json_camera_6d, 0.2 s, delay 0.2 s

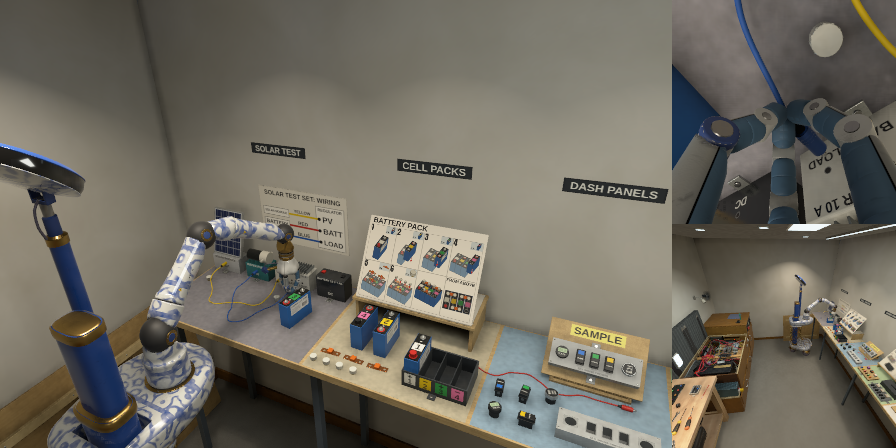R -185 263 1901, 4 90 43, 15 -43 89, 0, tips 0 -6 148, 9 5 148, -6 3 148. Base. Camera 1114, -6 -90 -44
{"arm": {"position": [-0.185, 0.263, 1.901], "rotation": [-0.987, -0.026, 0.156, 0.153, -0.427, 0.891], "gripper": 0.000, "thumb": [0.000, -0.006, 0.148], "index": [0.009, 0.005, 0.148], "middle": [-0.006, 0.003, 0.148]}, "base": [0.000, 0.000, 0.000]}

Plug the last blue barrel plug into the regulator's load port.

{"arm": {"position": [-0.171, 0.257, 1.908], "rotation": [-0.989, -0.022, 0.149, 0.144, -0.427, 0.893], "gripper": 0.000, "thumb": [0.000, 0.006, 0.141], "index": [-0.007, -0.004, 0.139], "middle": [0.008, -0.004, 0.139]}, "base": [0.000, 0.000, 0.000]}
